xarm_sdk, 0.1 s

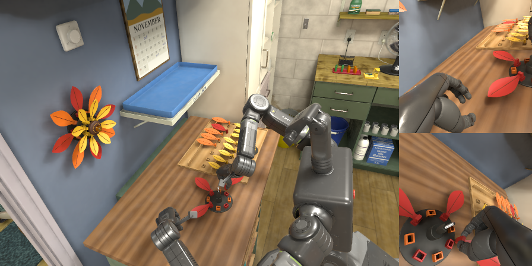R 428 -3 66, -4 -12 -99, 90 -43 1, 0, tips 15 37 124, 16 58 125, 7 45 62, -10 43 56, -22 42 51. L 533 250 63, -8 -37 -93, -78 60 -17, 26, tips 15 -26 124, 24 -68 126, 6 -67 125, -10 -40 66, -21 -39 60. Base. Camera 145 752 920, 38 -73 -57, -90 -42 -6
right.set_servo_cartesian([428.2, -2.5, 66.3, 179.3, 7.1, 64.6])
right.set_gripper_position(0)
right.move_thumb(15.4, 37.2, 124.2)
right.move_index(15.7, 58.3, 125.3)
right.move_middle(6.7, 45.0, 62.4)
right.move_ring(-10.0, 43.4, 56.2)
right.move_little(-21.8, 41.7, 51.0)
left.set_servo_cartesian([533.3, 249.8, 62.7, -169.6, -19.8, -131.2])
left.set_gripper_position(233)
left.move_thumb(15.0, -26.1, 124.5)
left.move_index(23.5, -67.5, 125.7)
left.move_middle(6.2, -67.4, 125.1)
left.move_ring(-9.7, -40.0, 66.3)
left.move_little(-21.3, -39.1, 59.7)
base.move(0.0, 0.0, 0.0)

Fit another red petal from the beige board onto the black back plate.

right.set_servo_cartesian([425.2, 0.5, 61.0, 179.7, 7.2, 64.7])
right.move_thumb(17.1, 51.1, 119.3)
right.move_index(17.7, 45.1, 120.6)
right.move_middle(6.7, 45.0, 62.3)
right.move_ring(-10.1, 43.7, 56.1)
right.move_little(-21.4, 41.6, 51.2)
left.set_servo_cartesian([533.5, 249.1, 62.9, -169.6, -19.8, -131.2])
left.set_gripper_position(235)
left.move_thumb(15.2, -26.5, 124.1)
left.move_index(23.6, -67.6, 126.0)
left.move_middle(6.2, -67.5, 125.1)
left.move_ring(-9.7, -40.0, 66.6)
left.move_little(-21.0, -39.3, 59.8)
base.move(0.2, 0.0, 0.0)
